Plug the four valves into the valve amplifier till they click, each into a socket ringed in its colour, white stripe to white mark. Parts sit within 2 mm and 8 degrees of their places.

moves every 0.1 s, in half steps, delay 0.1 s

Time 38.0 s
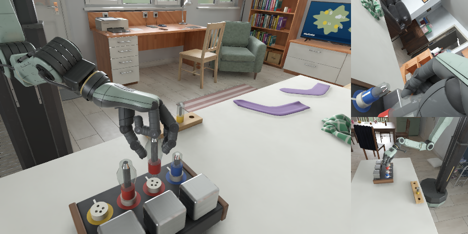C530 R491576347532589468595468504034t519528648i531579650m508583650r487552568e383551418

R499508498t503522494i498491497m500491497
R498504501t502520495m500492497
hold
Ri499491498
R500500500
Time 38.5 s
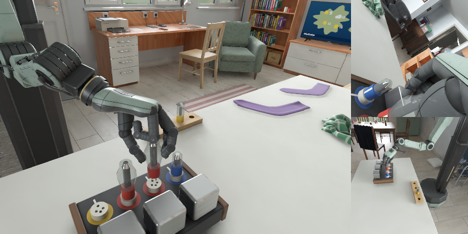C530 R490578347532589468595468504034t519528648i531580649m508583649r487552568e383551418

hold
hold
hold
R500506500503500501500
R502512499504500503500
R501514497503500501500
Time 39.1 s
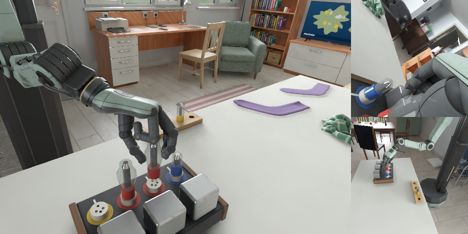C530 R491579347531590469595469504034t519528648i531580650m508583649r487552568e383551418

R500512500
R498510501
R498510501
R500512500
R500512500
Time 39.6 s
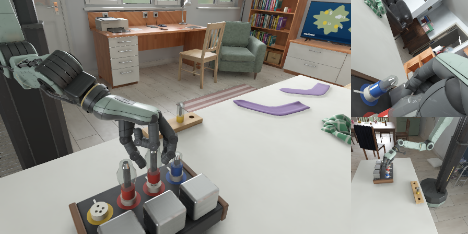C530 R491582346531590469595469504034t519528648i531580650m508583649r487552568e383551418

R500508500t502521495
R500508500t502523494i498489497m500489497
Rt502526492i498487496m499488496
Rt502527492m499487496
hold
R500512500
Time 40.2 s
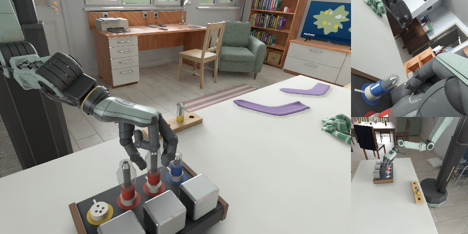C530 R491583346531590469595468504033t519529648i531580649m508584649r487552568e383551418

R500520500
R500526500
R500526500
R501528502
R501530502
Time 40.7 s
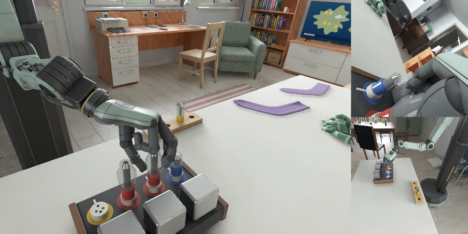C530 R491585346532590469595468504033t518530648i530580649m508584649r487552568e383551418

R500530500
hold
hold
R502514499
R502506499
R502498499
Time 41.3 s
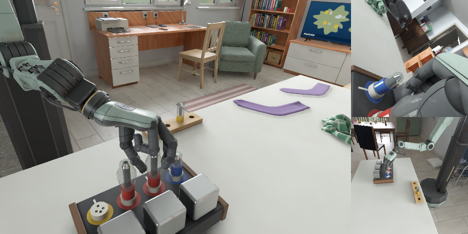C530 R490586347532590469595468503033t518530648i530581649m508584649r487552568e383551418

R502494499
R500494500
R500494500t502524493i499489497m500488496
Rt503527493i498487497m500487496
hold
Rt501521495i499490498m500490497
R500498500t500507498i500497499m500497499
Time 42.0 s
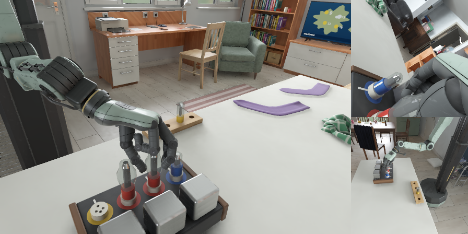C530 R491585346531590470595469504034t519529649i531580650m508583650r487552568e383551418

R500500500t500500499i500501500m500501500
hold
R500502500t500501500i500501500m500501500
Rt500501500i500502500m500501500
Rt500498500i500504500m500503500
Rt500494500i500508500m500507500r500498503
Rt500491500i500509500m500507500r500497507
Rt500495500m500504500r500497508
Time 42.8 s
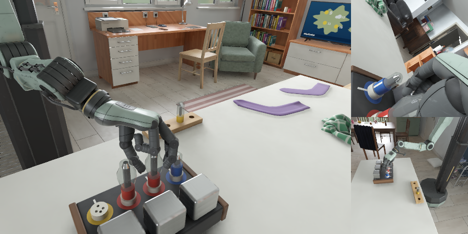C530 R491585346531590469595469504044t519524648i531586650m508588650r487551568e383551418

Rr500499507
R498502501r500500505
Rr500500503
Rr500500502
R500500500
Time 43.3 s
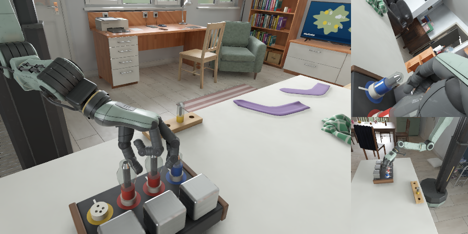C530 R491586346531590469595469504054t519519648i531592650m508592650r487549579e383551418

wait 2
R500494500
R499484503
R500472509
R502466520
R506466545500498500500
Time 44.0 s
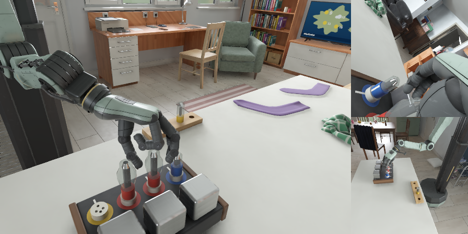C530 R491581348531590469595468504054t519519648i531592650m508592650r487549580e383551418

R510474569500496500500
R514486588500494500500
R512496598499490498500
R511502601501488497500
R513506600501488497500
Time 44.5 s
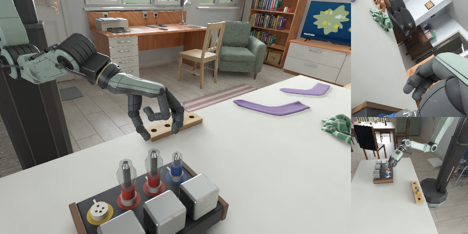C530 R494577370534590471594468509054t519519648i531592650m508592650r487549580e380555427

R513510600501488497500
R513514600502488499500
R513514600502488499500
R514512602501488497500
R513512600501488497500
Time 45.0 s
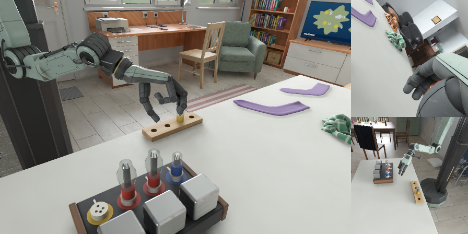C530 R498580398538589475592466519054t519519648i531592650m508592650r487549580e374558438

R513512600501488497500
R512512598501488497500
R513512600501488497500
R511512596502488499500
R511512592502490499500
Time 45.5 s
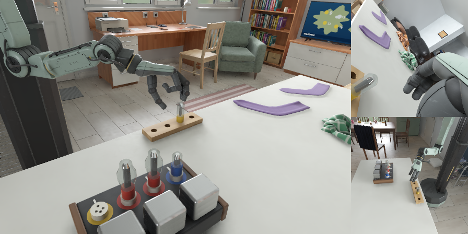C530 R501583426542588479589465529054t519519648i531592650m508592650r487549580e370560445

R510510577502494499500
R507508560502496499500
R506504540
R502504524
R501502511
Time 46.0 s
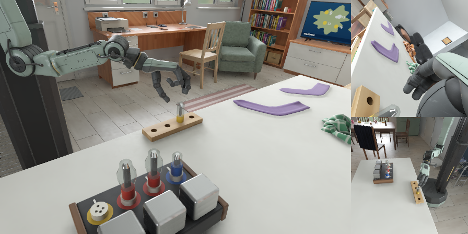C530 R504585443543588481587464533054t519519648i531592650m508592650r487549580e370560448

hold
R500498500
hold
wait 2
R505506497t500503501i500497500m500496500
R512516496t500505501i500495500m500495500
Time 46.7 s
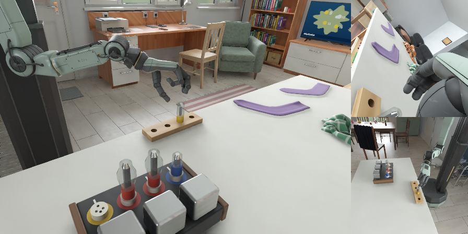C530 R504585444543588482587464533054t519519648i531592650m508592650r487549580e370560448

R517528493t500505500
R519540492i500498500
R515542494t501509499i499496500m500495499r500500497
R509538495t500501500i500499500m500499500r500499500
R504526498m500501500r500500501
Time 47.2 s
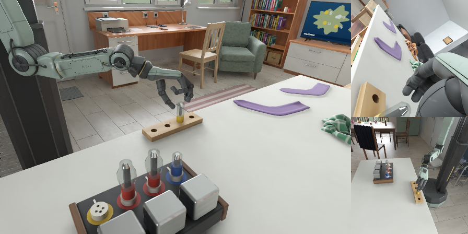C530 R508594442543588482587464533041t519526648i531587650m508586650r487549579e373559448

R500516500i500502500
Ri500501500
Rt500499500
hold
hold
Rt500504500i500497500m500497500
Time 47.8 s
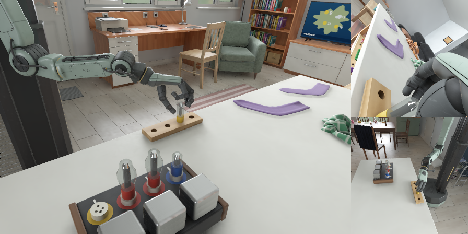C530 R508598442543588482587464533043t519525649i531587650m508587650r487549580e373559448

Rt500505500i500495500m500495500
Rt500505500i500495500m500495500
Rt500504500i500495500m500495500
Rt500504500i500495500m500495500
Rt500504500i500495500m500495500
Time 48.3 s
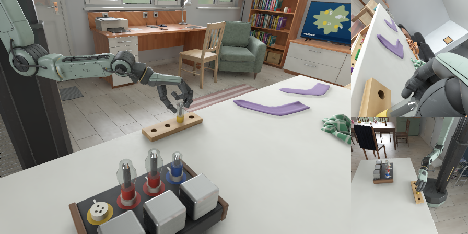C530 R508598442543588482587464533030t520531649i531580650m508581650r487549580e373559448

Rt500499500i500495500m501500500
Ri500495500m500501500
Rt500506499i500498500m500497499
Rt501517496i499495498m499492497r500500497
Rt502518496i499494498m500491497r500500496
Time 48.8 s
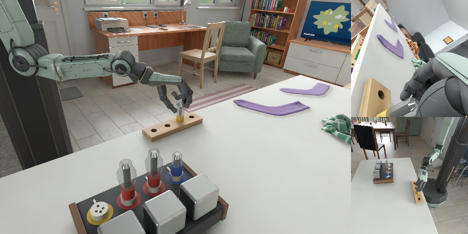C530 R508597442543588482587464533026t519532649i531576650m508579650r487549580e373559448

Rt502519495i499492497m500491497
R500496500t502519494i499491497m500491497r500500497
R500490500t502520494i498491497m499490497r500500497
R500482500r500500497
R500474500r500501497
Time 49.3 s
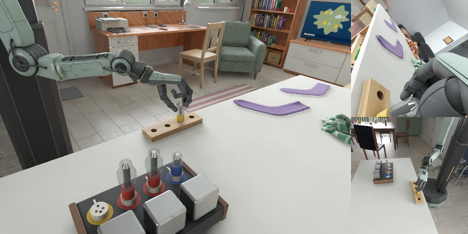C530 R508596442543588482587464533024t520534648i531575650m508578650r487549574e373559448

R500470500r500501497
R500472500
R500478500r500501497
hold
hold
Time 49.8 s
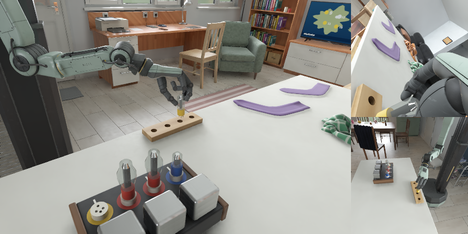C530 R508590442543588482587464533023t520534648i530575650m508577650r487550569e373559447

Rr500501498
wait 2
R497490495
R494482485
R485474465500502500500
R479470443500504500500
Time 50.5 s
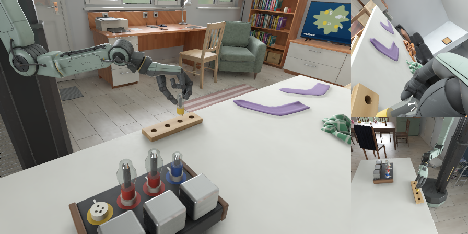C530 R507587440543588482587464533023t520534648i530575650m508577650r487551567e373559447

R471468425498508501500
R466468416499512503500t501523493i499490497m500490496
R466466412499516503500t501524493i499489497
R467466409499516503500t501527491i498488496m500488495
R467468409499518503500t501528491i498487496
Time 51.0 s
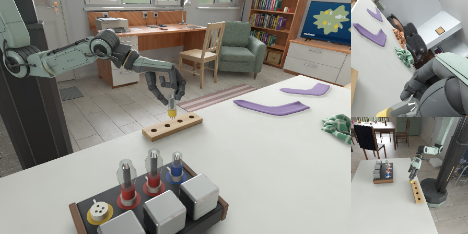C530 R499578418541588477591465524023t520534649i531575650m508577649r487551567e370560444

R467470409499518503500
R467470409498518501500
R467468409498518501500
R464468408499518503500
R464470408499518503500
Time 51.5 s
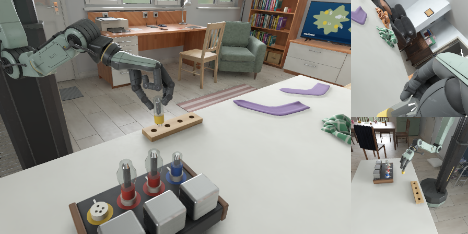C530 R489569392535589471594466509023t519534649i531574650m508577649r487551567e370559440

R467470409497518504500
R467468409497516504500
R467470409499516503500
R467470409499518503500
R465472410499518503500
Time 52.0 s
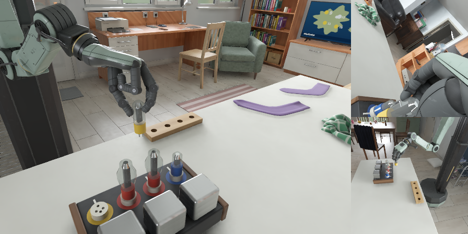C530 R479561366528590466595468494023t519534649i531574649m508577649r487551567e373558432

R465474410499518503500
R466480407499518503500t503528490i498488496m499488496
R466490407499516503500
R468506411498514501500t503525492i498490497m499490497
R471522420498510501500t503527491i498489496m500488496
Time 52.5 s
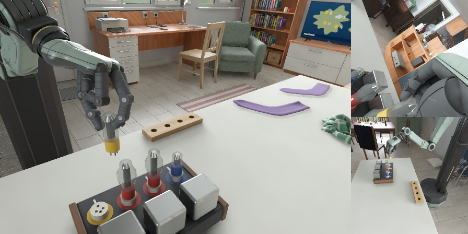C530 R469556341521590462593470479023t519534648i531574650m508577650r487551567e377554421

R475544441498506501500t503528491i498488496
R483560459i498487496
R490568478m499488495
R498568492
R500552500
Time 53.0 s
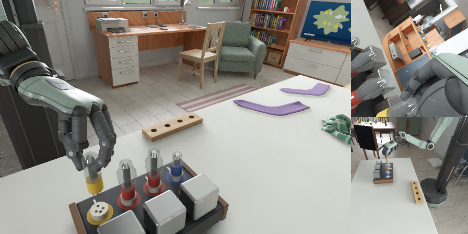C530 R464571328519590461592470476023t519534649i531575650m508577650r487551567e374554418

R498530501
R498514501500500500500
Rt502521494i498491497m500491497r500501500
Rt501520494m500492497
R501500502i499491497
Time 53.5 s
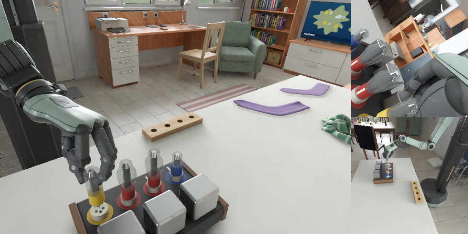C530 R463577328519590461592470476023t519534649i530575650m508577649r486552567e373555420

hold
hold
R500506500503502501500
R499512498
R502512499503502501500
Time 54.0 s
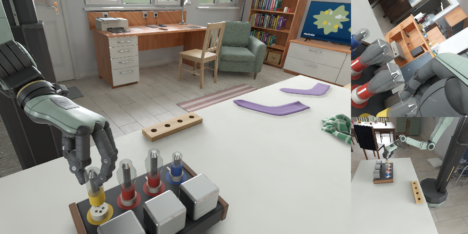C530 R463578328518591462592471475023t519534649i531575650m508577649r486552567e373554420

R500512500
R500510500
R500510500
R500510500
R500512500
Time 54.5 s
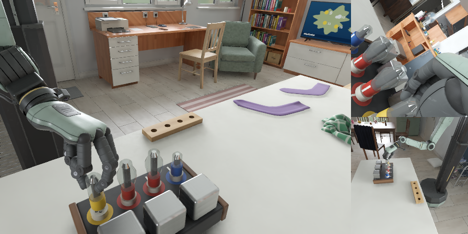C530 R464581328517591462592471474023t519534649i531575650m508577649r486552567e373555420

R498510501
Rt502523493i498490497m500490497
Rt502525492i498488496m500489496
Rt502528491i498487496m500488496
R500508500
R500514500
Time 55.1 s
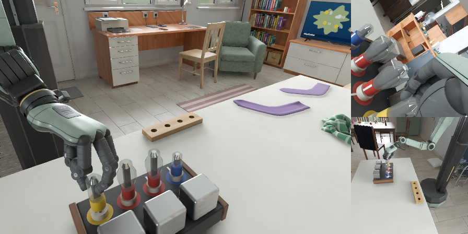C530 R463582328518591462592471474023t519535648i531575650m508577649r486552567e373555420

R500520500
R500526500
R500526500
R500530500
R500532500
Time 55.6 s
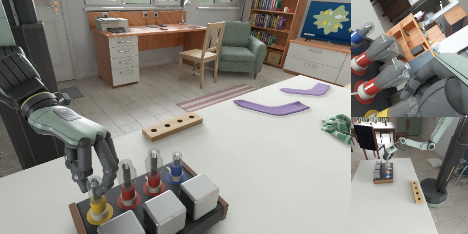C530 R463583328518591462592470474022t519535648i531575650m508578650r486552567e373555420

Rt504527491m499486495
hold
hold
R502514499
R502506499
R502500499
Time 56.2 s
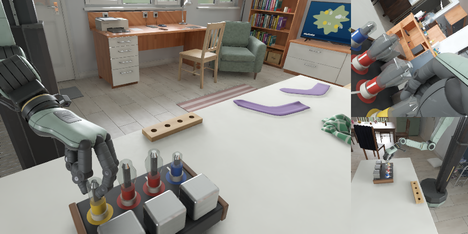C530 R463584328518591462592471474022t519535648i531575650m507578650r486552567e373555420

R502496499
R500496500
R500496500
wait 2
R500498500t501514496i499494498m500494497
R500500500t500501500i500500501m500499500
Rt500499500i500501500m500501500
R500502500
